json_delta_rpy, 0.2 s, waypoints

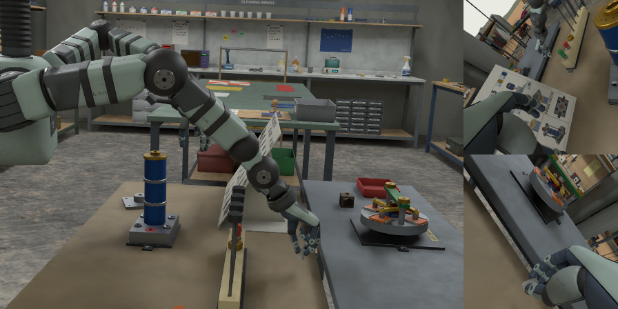R 672 -235 50, 1 0 -100, 99 -12 1, 4, tips 14 31 105, 20 48 105, 5 48 106, -8 34 48. L 483 169 201, 0 0 -100, -69 73 0, 62, tips 13 -2 105, 20 -76 106, 5 -77 106, -9 -34 55. Base. Camera 264 -1320 502, 21 95 -21, 98 -21 4

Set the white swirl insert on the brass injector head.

{"right": {"position": {"x": -29.3, "y": 21.5, "z": 37.0}, "rotation": {"roll": 0.0, "pitch": 0.1, "yaw": 10.1}, "grip": 0.00, "thumb": {"thumb_x": 0.4, "thumb_y": 11.1, "thumb_z": -4.0}, "index": {"index_x": -1.2, "index_y": -5.5, "index_z": -1.9}, "middle": {"middle_x": -0.5, "middle_y": -6.9, "middle_z": -3.0}, "ring": {"ring_x": 0.0, "ring_y": 1.0, "ring_z": -0.9}}, "left": {"position": {"x": -0.8, "y": -0.4, "z": 0.5}, "thumb": {"thumb_x": 0.1, "thumb_y": -0.8, "thumb_z": 0.0}, "index": {"index_x": 0.0, "index_y": -0.2, "index_z": 0.0}, "middle": {"middle_x": -0.1, "middle_y": 0.7, "middle_z": 0.0}, "ring": {"ring_x": 0.0, "ring_y": 0.0, "ring_z": 0.1}}}
